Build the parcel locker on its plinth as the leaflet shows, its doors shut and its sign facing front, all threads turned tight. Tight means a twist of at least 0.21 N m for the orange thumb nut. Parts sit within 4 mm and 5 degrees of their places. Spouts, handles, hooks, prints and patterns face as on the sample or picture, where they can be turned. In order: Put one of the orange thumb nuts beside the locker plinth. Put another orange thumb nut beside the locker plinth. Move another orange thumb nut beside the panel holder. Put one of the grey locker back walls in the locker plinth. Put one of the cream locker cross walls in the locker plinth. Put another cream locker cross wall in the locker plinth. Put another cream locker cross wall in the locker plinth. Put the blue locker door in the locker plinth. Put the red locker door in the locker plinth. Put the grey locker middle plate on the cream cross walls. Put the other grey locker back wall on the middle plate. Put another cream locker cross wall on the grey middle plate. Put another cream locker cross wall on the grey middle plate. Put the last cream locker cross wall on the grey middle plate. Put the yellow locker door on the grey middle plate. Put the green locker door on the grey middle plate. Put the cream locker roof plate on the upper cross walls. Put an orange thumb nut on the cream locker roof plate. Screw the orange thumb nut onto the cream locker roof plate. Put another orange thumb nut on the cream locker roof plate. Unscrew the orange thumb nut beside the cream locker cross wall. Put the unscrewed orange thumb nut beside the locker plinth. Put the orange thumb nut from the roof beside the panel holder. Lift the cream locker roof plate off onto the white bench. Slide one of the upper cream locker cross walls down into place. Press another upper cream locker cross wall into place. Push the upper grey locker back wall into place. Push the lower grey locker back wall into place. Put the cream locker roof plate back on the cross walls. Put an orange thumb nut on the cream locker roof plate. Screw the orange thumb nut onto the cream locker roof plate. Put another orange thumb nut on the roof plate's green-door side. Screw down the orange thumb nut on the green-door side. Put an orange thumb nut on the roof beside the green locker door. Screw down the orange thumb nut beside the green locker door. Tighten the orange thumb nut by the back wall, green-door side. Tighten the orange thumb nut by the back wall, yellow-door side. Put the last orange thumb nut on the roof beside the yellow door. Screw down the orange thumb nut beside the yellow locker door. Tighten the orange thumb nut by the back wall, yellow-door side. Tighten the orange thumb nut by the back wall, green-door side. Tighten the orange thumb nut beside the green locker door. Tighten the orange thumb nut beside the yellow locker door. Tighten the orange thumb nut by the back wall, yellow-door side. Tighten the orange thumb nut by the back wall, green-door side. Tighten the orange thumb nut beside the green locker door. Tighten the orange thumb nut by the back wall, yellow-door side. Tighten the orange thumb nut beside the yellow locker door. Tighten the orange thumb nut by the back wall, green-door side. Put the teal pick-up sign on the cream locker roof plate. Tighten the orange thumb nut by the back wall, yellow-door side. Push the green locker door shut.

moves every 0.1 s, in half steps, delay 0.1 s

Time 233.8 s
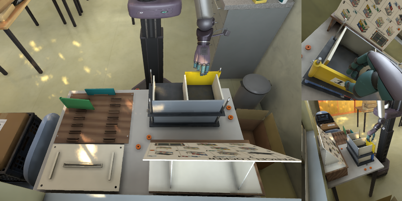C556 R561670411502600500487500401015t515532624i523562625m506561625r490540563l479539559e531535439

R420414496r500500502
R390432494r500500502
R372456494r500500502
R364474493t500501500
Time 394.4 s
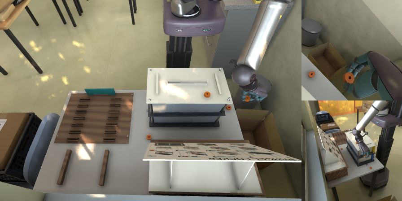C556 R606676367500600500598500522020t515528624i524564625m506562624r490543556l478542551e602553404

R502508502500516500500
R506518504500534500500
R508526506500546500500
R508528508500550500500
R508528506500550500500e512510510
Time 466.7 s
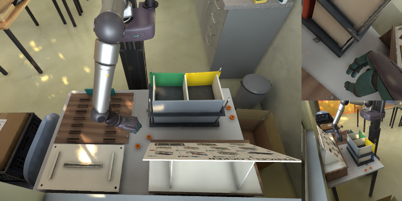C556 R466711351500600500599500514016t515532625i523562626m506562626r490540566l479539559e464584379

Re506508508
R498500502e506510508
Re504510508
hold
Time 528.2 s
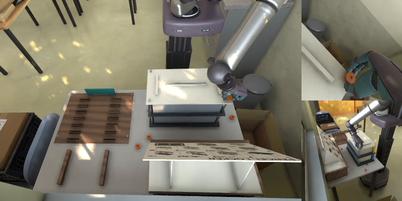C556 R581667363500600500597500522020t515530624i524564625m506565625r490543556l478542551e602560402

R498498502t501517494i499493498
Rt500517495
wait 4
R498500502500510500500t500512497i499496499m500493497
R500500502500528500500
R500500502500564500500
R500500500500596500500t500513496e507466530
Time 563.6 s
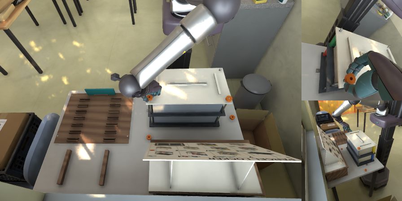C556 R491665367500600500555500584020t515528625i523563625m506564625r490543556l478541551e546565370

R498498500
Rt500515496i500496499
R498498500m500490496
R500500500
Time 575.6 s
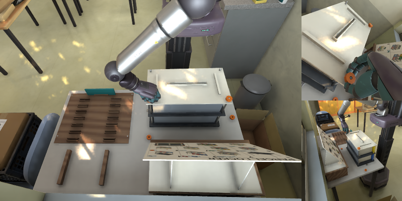C556 R491668366500600500598500481020t515529624i524563625m506564625r490540561l479540555e528558373

R500498502500640500500l500500498
R500498502500642500500t501513496r500501497l500501498
R500498502498642500500t502515496i498493498m500492497l500501498
R498498502498640500500t502518495i498492498m500491497e552454519
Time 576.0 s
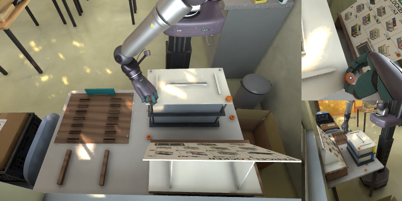C556 R491668366500600501553501415020t515528624i524563625m506564625r490541558l479541552e530550376

R498498502498640502500t502519494m500491496r499501499l500501499
R498498502500640502500e594464522
R498498502500642502500r499502499
R498498502500642502500e622480526
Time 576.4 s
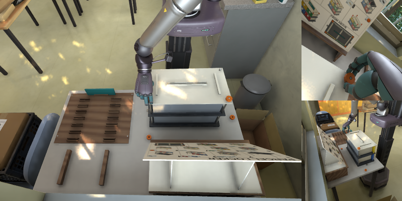C556 R491668366500600500474500403020t515528624i524563625m506563625r490542556l478542551e543544379

R498498502500642502500
R498498502500640502500
R498498502500642500500
R500498502500642500500
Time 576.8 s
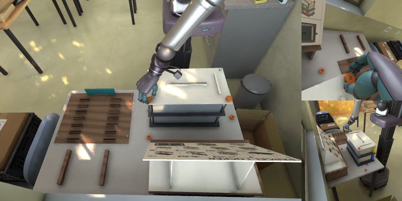C556 R491668366500600501412500453020t516528624i524563625m506563625r490543556l478542551e564544383

R500498500500642500500e596574504
R500498500500640502500
R500498500500640502500
R500498500502640502500e477568460
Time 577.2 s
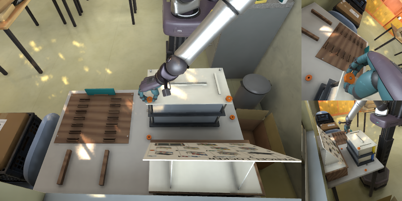C556 R491668367500600500406501534020t516528624i524563625m507563625r490543556l478542551e576556383

R498498500502640500500
R498498500502640498500
R498498502500640498500
R498498502500642498500
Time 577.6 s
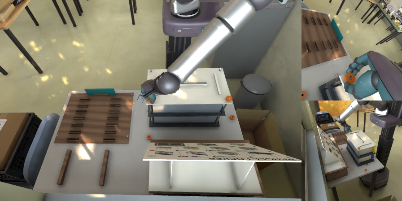C556 R491668366500600500460500592020t515529624i524563625m507564625r490543556l478542551e565564375

R498498502500642498500
R498498502500640498500
R498498502500616498500
R498498502500572498500
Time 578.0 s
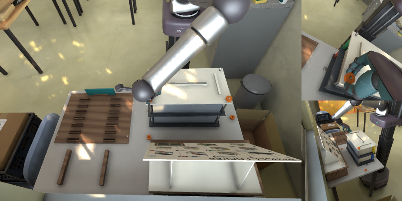C556 R491668366499600500540500592020t515529624i524563625m507564625r490543556l478542551e547566370

Re476508496
R500498500500508500500t501515496i499493498m499491497
Rt501512497i499494498m499493497
hold
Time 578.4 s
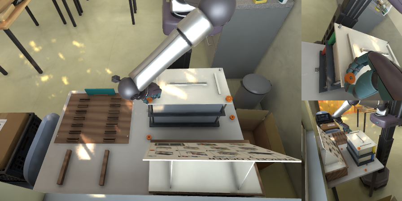C556 R491668366500600500559500581020t515529624i524563625m506564625r490543556l478542551e544567369

Rt501509498i499495499m500494498
Rt500503500i500498500m500498500
R500498502500498500500t500499500i500501500m500501500
R498500502500494500500t500497500i500503500m500503500
R498500502500484500500t500495499i500505499m500505499
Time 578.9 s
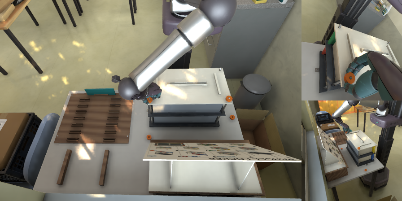C556 R491668366500600500558500581024t515527624i524565626m506566626r490543556l478542551e544567369

R500500502500448500500i500504500
R500498504500408500500t500498500i500504500m500503500r500500501l500500501
R502498504500378500500r500500503l501498503
R500498502500368500500r500499503l501497504
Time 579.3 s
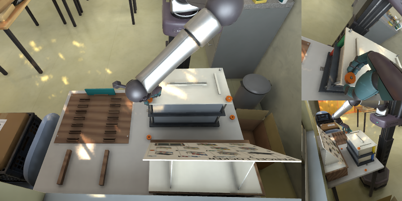C556 R491668366500600500529500596032t515523624i524570626m506570625r490543556l478542551e549567370

R500498502500364500500r500498507l500499503
R500498502500362500500r500499504l500499502
R500498502500362500500r500500504l500500502
R500498502500362502500r500500502
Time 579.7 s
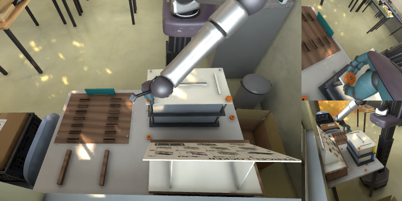C556 R491668366501600500444501583032t515524624i524571626m506571625r490541563l478540556e570561377

R500498502500362502500r500500502l501500502
R498498502500362502500r500500502
R500498502500362502500r500500502l500500502
R498498502500362502500l500500502
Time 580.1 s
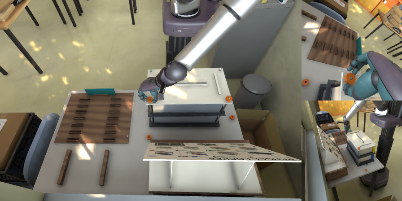C556 R491668366500600500402500518032t515524624i524571626m506571626r490541565l478540558e575552384

R498498502500362500500r500499501
R498498502498362500500
R502498502498362498500e364462480
R504500502498362498500
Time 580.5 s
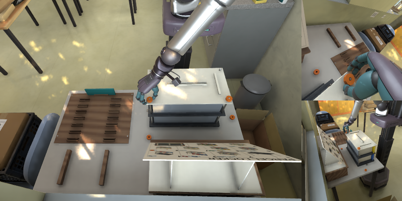C556 R490668366499600501418500442033t515523624i524571626m506571626r490540566l478540559e558542383

R504500504498362498500
R504500504498362496500e374514480
R502498506498362496500
R500498506500362496500
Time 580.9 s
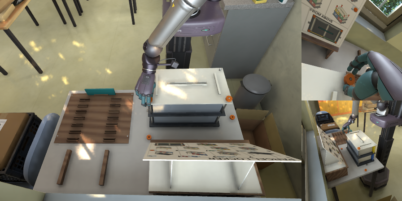C556 R491668366499600501485500401033t515523624i524571626m506571626r490540566l478540559e538543379

R498498506500364498500e426540483
R498500506500364498500
R498500508500364498500
R498500506500362498500
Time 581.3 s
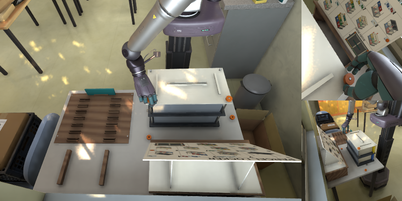C556 R491668366499600500560500420033t515523624i524571626m506571625r490540566l478540559e528550376

R496498506502362498500
R498498504502362498500e506552478
R498498504502364498500
R500500504502364498500
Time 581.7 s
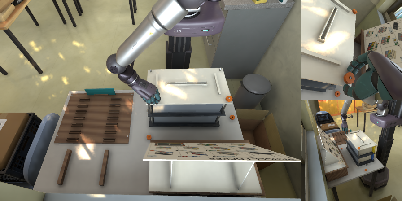C556 R491668366500600500599500488033t515523624i524571626m506571626r490540566l478540559e527558373

R500500502500364500500
R500498502500372500500
R500498502500408500500
hold
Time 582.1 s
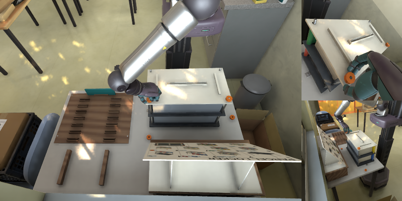C556 R491668366500600500582500557033t515523624i524571626m506571626r490540566l478540559e535562371

hold
hold
R498500502500500500500
hold
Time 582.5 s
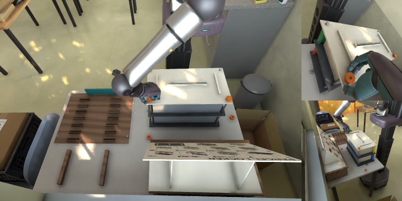C556 R491668366500600500578500563033t515523624i524571626m506571626r490540566l478540559e536563371

Rt500504500i500494500m500495500
R500498502500504500500
R500498502500508500500t500504500i500494500m500494500
R500498502500512500500t500504500i499494500m500494500
R500500502500536500500i499499500m500494500
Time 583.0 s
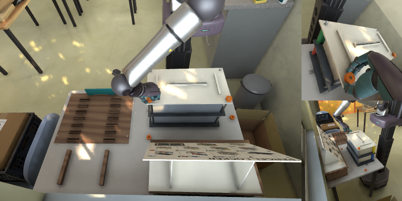C556 R491668366500600500580500560023t515527624i524565626m506565626r490540566l478540559e535563371

R500500502500574500500t500502500i499497499m500498499
R498500502500608500500t501509498i499494498m500496498r500500498l501500499
R498500502500628500500t502516495i499491497m500494496r500500497l501500497
R498498502500634500500t503518494i499490497m500492496
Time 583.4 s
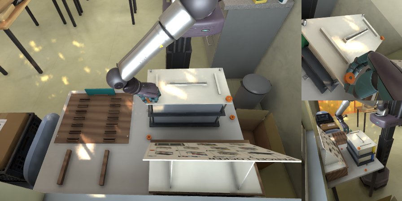C556 R491668366500600500597500523021t514528624i524564626m506563626r490540565l479540559e531561371

R500498502498638500500t504517495r500500497
R500498502498638500500t504518495i498489497m500491497r500500497l501500498
R500498504498638500500l501501498e502456518
R500498504500636500500t504516495i498490497m500493497r500500497l500500498
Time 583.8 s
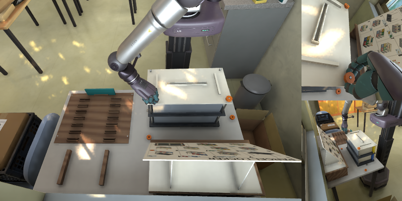C556 R491669366500600500579500438019t514529624i524563625m506562625r490540561l479540555e526553375

R500498502500636500500t504518495m499492497l500500498
R502498502500636500500r500501497l500500498
R502498502500636500500l500501498e562460517
R502498502500636502500t503519494m500494497r500501498l500501498
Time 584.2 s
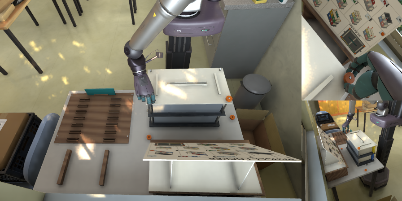C556 R491668366501600500511500401019t515528624i524563625m506561625r490540558l479540553e531545378

R502498502500636502500
R502498502500636502500r500501498l500501499e618482520
R500498502500636502500
R500498500500636502500
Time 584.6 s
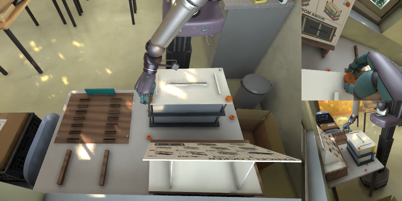C556 R491669367500600501437501423019t515528624i524563625m506561625r490541556l478542551e549541381

R500498500500636502500m500494498r499502499
R502500500500636500500
R502500498498636500500e628576510
R502500498500636500500
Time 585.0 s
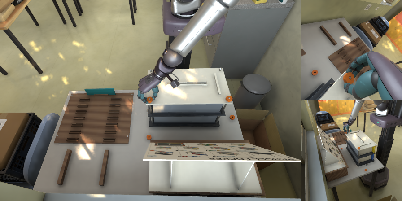C556 R491669367501600500400501491019t515528624i524563625m506561625r490543556l478542551e571548384

R502500498500636502500e556590485
R500498496502636502500
R498498496502636502500
R498500498502636500500
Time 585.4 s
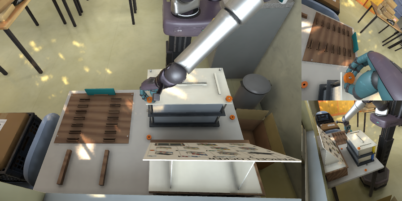C556 R491669367500600500424500565019t514528624i524563625m506562625r489543556l478542551e576561380

R498500498500636500500
R496500498500636498500
R496500500500634498500
R496500500500634498500
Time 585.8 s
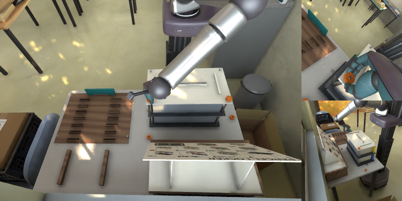C556 R492669367499600499493501600019t514528624i524563625m506562625r489543556l478542551e561567373

R496500500500634498500
R496498500502612498500e406512482
R494498502502570498500
R496498502
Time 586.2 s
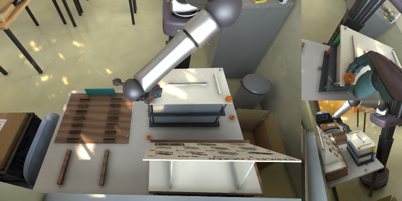C556 R492669366500600501556500583019t514529624i524563625m506562625r489543556l478542551e546569369

hold
Rt505519494
R496500502498500500500t505516496i499492498m499494498
Rt505515496m499495498
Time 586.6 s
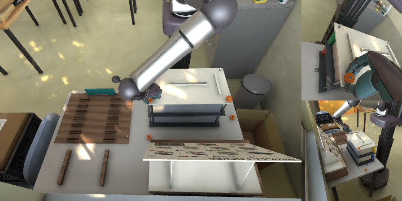C556 R492669366500600500559500581019t515529624i524563626m506562625r489543556l478542551e545569369

Rt504516496
Rt504518495i498490497m500494498
Rt503514496i498492498m500495498
Rt501505499i500497499m500498499
Rt500499500i500501500m500501500
Rt500497500i500503500m500503500
Rt500495500i500505500m500505500
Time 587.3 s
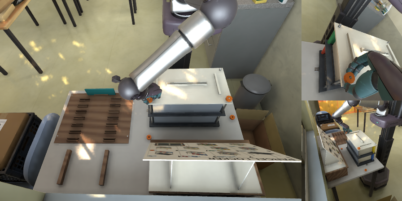C556 R491669366500600500559500580023t514527624i524565626m505564625r489543556l478542551e545569369

Rt501494500i500507500m500508500r500498504l501498502
Rt501497500m501506500r500499504l500499503
Ri499505500m501503500r500498507l501498506
R500496502t500501500r500500504l500500504
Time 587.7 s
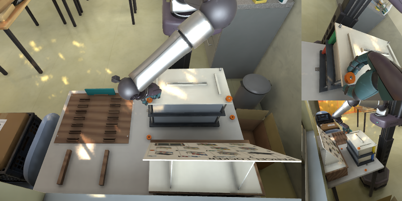C556 R491669366500600500559500581034t515522624i524571626m506571625r490541560l478540554e545569369

R500480502r500500504l500500502
R500460502i500500499r500500502l500500502
R494442500500498500500i500498500r500500502
R488436496500492500500r500500502
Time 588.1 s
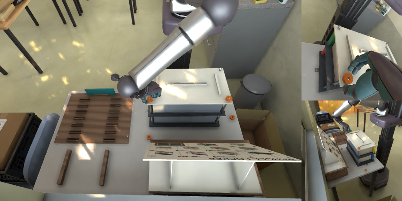C556 R491665366500600500559500581034t515523624i523572625m506571625r490541564l478540557e545567370

R482448492500464500500i500498500l501500501
R480466490500432500500r500499501
R478482488500406500500e556498509
R476488486500394500500l500499501
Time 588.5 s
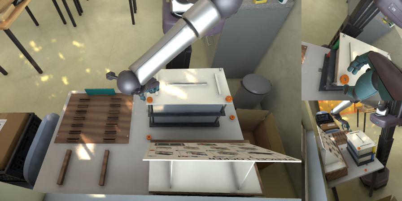C556 R488657364500600500531500595033t515523624i523570625m506571625r490540566l479540559e550562372

R474494484500390502500
R472498484500390502500
R470502484500390502500
R470506484500390502500
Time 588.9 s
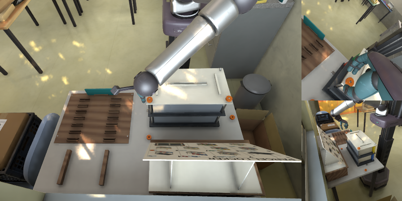C556 R483656361500600499469501595033t515523624i523570625m506571625r490540566l478539560e561560375

R470512484500388502500
R470516482500388502500
R468522481500390500500
R468528483500390500500
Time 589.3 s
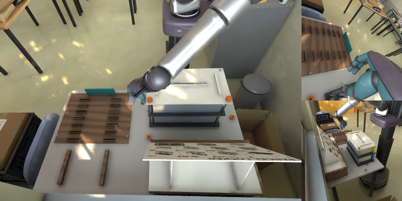C556 R478659358500600500418500557033t515523624i523570625m506571625r490540566l478539560e566555378

R470534486500390500500
R472538488498390502500
R476542490498390502500
R478542492498390500500
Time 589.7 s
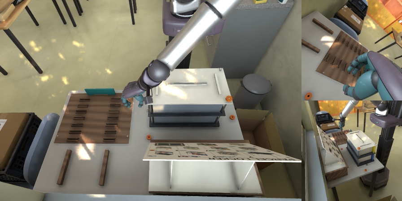C556 R474665355500600501400500496033t515523624i523570625m506571625r490540566l478539560e558548379

R484544494498390500500
R488544494498390500500
R494546496496390498500e334492509
R498546496496390498500
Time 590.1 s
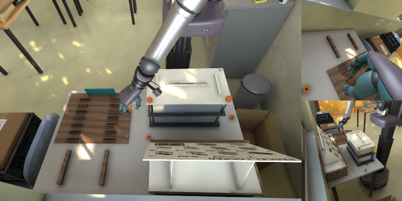C556 R471672354499600502422500437033t515523624i523570625m506571625r490540566l478539560e532543379

R502548500496388496500
R508550502498388498500
R512558504498390498500e390556508
R518566504498390498500e416572497
